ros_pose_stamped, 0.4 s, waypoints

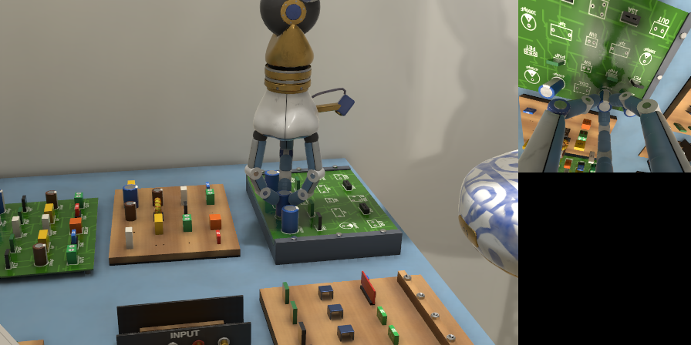R 469 -22 65, 1 0 -100, 18 98 0, 16, tips 0 -16 145, 14 8 145, -14 7 145. Base. Camera 604 848 455, -11 -92 -38, -99 11 1
pose: {position: {x: 0.4687, y: -0.0223, z: 0.0652}, orientation: {x: 0.092, y: 0.996, z: 0.000, w: 0.004}}
gripper: {position: 0.0155}
thumb: {thumb_x: 0.0000, thumb_y: -0.0159, thumb_z: 0.1452}
index: {index_x: 0.0139, index_y: 0.0079, index_z: 0.1450}
middle: {middle_x: -0.0137, middle_y: 0.0072, middle_z: 0.1452}
base: {forward: 0.0000, left: 0.0000, turn_left: 0.000}

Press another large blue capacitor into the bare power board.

pose: {position: {x: 0.4688, y: -0.0218, z: 0.0564}, orientation: {x: 0.092, y: 0.996, z: -0.002, w: -0.001}}
gripper: {position: 0.0009}
thumb: {thumb_x: 0.0000, thumb_y: 0.0000, thumb_z: 0.1373}
index: {index_x: -0.0069, index_y: -0.0039, index_z: 0.1313}
middle: {middle_x: 0.0082, middle_y: -0.0047, middle_z: 0.1313}
base: {forward: -0.0001, left: 0.0001, turn_left: 0.000}
